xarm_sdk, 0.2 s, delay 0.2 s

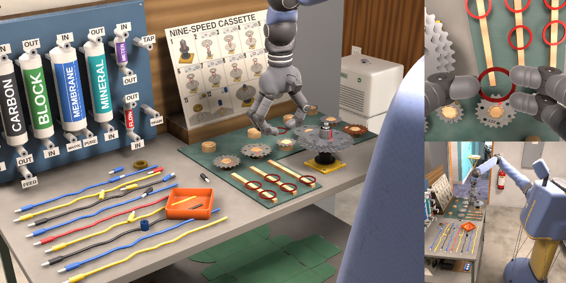R 645 -382 946, 0 1 -100, 40 92 1, 30, tips 0 -28 159, 15 23 160, -15 26 160. Camera -172 675 1521, 65 -64 -41, -72 -69 -5
arm.set_servo_cartesian([644.9, -382.2, 946.4, 179.5, -0.2, 156.4])
arm.set_gripper_position(166)
arm.move_thumb(0.0, -27.5, 158.6)
arm.move_index(15.2, 23.4, 159.7)
arm.move_middle(-15.2, 26.1, 159.6)

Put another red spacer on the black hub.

arm.set_servo_cartesian([599.4, -464.2, 968.6, 180.1, -0.5, 156.3])
arm.set_gripper_position(84)
arm.move_thumb(0.0, -24.8, 157.7)
arm.move_index(15.2, 21.3, 159.0)
arm.move_middle(-15.2, 24.0, 159.1)
